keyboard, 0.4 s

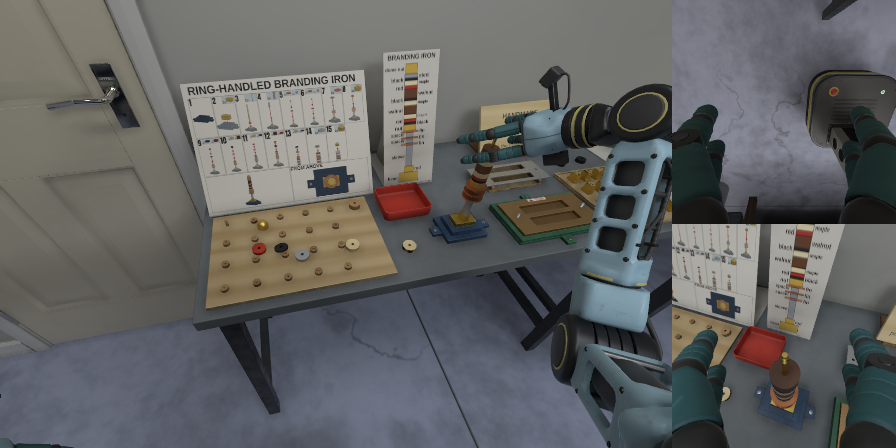R 288 290 512, -44 54 72, 85 -1 53, 112, tips 18 -66 131, 19 66 131, -19 65 131, -19 -65 131. L -402 514 37, 0 100 0, 98 0 21, 112, tips 19 66 131, 19 -66 131, -19 -66 131, -19 66 131. Base. Head -12 45. Camera 1302, 0 71 71, 100 0 0

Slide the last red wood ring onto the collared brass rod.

R> d10 r3 s16 x20 thumb 0 12 0 index 0 -12 0 middle 0 -12 0 ring 0 12 0
